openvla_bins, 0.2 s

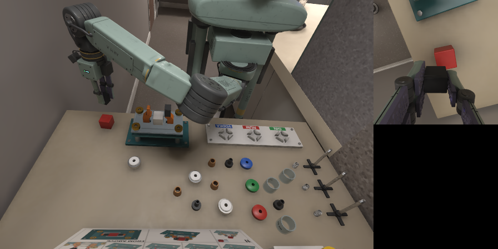R -287 -99 660, -10 68 73, -29 68 -67, 27. Base. Camera 571, 9 -68 -73

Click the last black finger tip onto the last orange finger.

166 122 111 129 115 113 44 128 128 128
